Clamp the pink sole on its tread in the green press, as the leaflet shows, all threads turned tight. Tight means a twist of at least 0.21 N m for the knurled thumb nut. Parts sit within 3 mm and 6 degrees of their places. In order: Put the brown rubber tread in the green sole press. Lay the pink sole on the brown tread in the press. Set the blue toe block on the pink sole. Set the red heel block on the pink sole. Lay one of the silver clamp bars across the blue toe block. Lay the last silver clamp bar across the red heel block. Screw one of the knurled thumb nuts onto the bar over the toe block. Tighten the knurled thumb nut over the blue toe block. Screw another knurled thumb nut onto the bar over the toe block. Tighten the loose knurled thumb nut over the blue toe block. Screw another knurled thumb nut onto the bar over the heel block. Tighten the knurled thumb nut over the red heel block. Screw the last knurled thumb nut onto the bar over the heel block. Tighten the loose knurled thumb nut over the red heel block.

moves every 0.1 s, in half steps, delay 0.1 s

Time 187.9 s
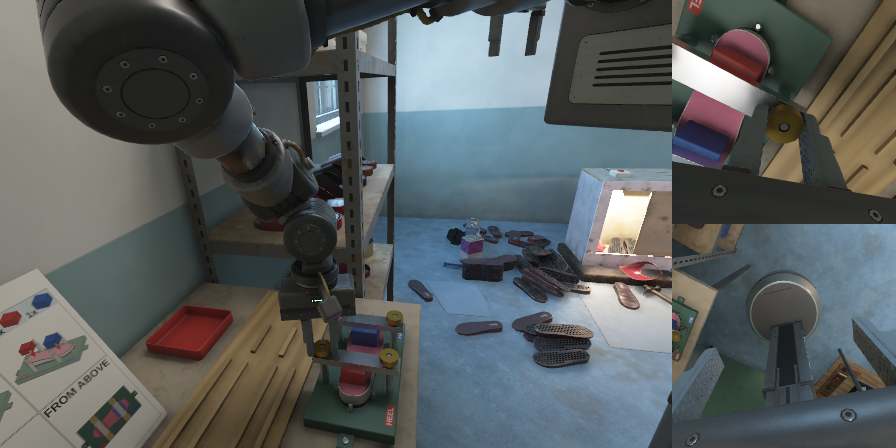C523 R597491449500600500588500548110e654387445 L490600355500600500400500506027e469492311

L500500498500618500500
L500498498500610500500
L500498498500568500500
L500498498500526500500
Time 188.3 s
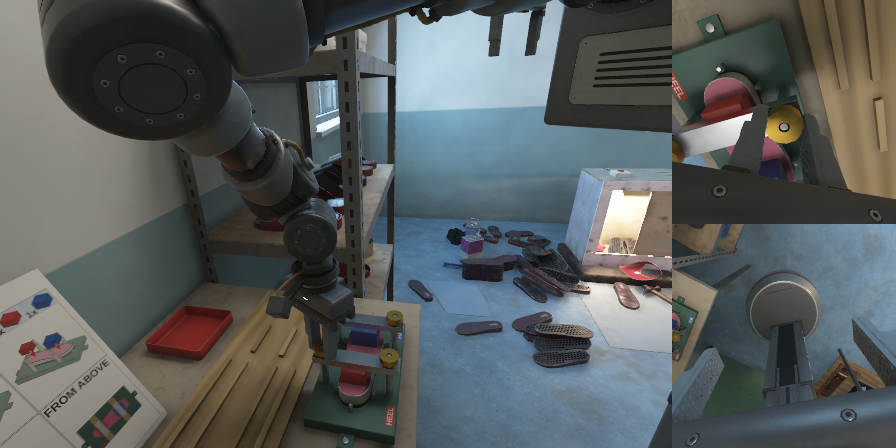C523 R597491449500600500588500548110e654387445 L490601355500600500434500575027e469491311

hold
hold
L500498498500546502500
L500498498500584502500
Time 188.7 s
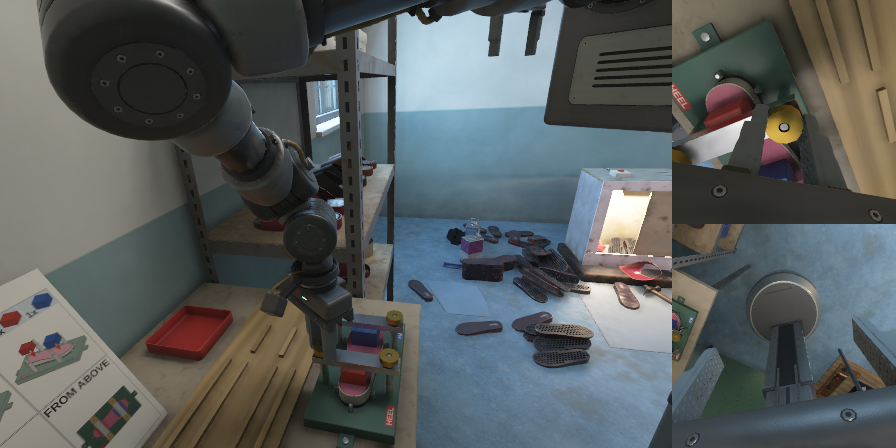C523 R597491449500600500588500548110e654387445 L490601355500600500440500580027e469491311

L500498500500566500500
L500498500500528500500
hold
hold
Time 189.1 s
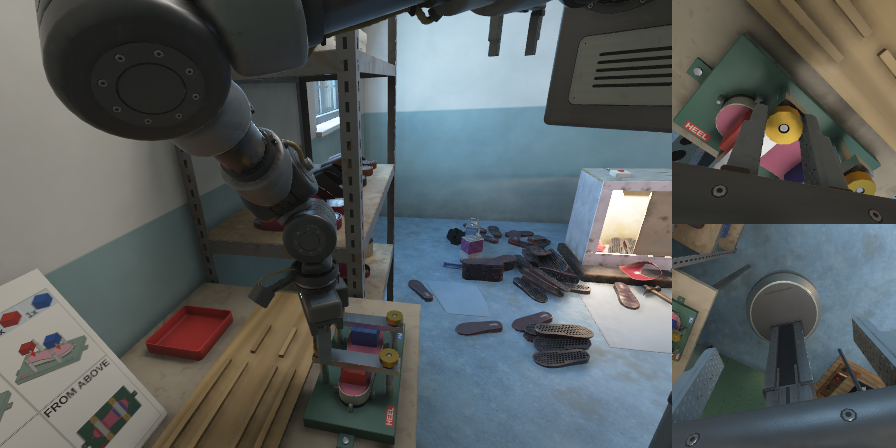C523 R596491449500600500588500548110e654387445 L490601355500600500472500596028e469491311

hold
hold
L502498500500504500510
L502498500500502500509
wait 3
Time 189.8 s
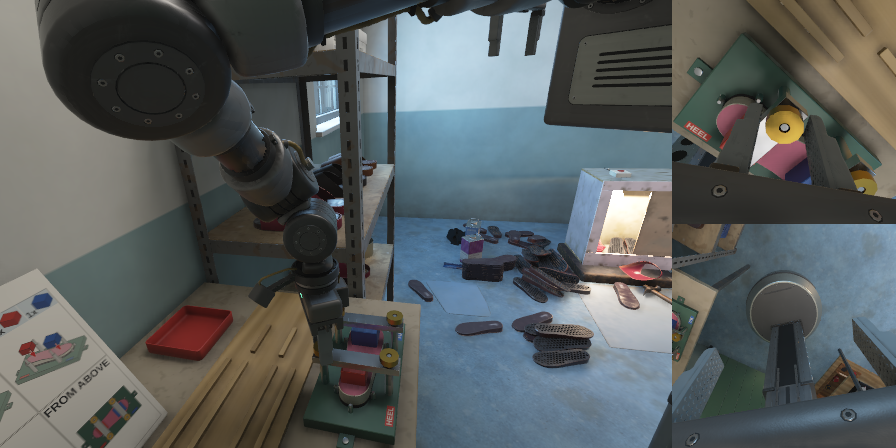C523 R597491449500600500588500548110e654387445 L490600355500600500473500596037e469491311

hold
L500490500
L500474500
L498446500
